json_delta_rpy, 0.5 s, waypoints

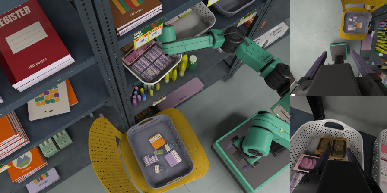R 430 -752 1027, 24 -71 -66, -94 -33 1, 52. L 456 -43 1151, 0 0 -100, 0 -100 0, 80. Camera 802 -51 2200, -18 -32 -93, -83 55 -3

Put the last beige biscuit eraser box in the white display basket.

{"right": {"position": {"x": -3.0, "y": -19.8, "z": -32.1}, "rotation": {"roll": -0.2, "pitch": 0.2, "yaw": -1.1}, "grip": 0.53}, "left": {"position": {"x": -0.2, "y": 0.2, "z": 0.1}}}
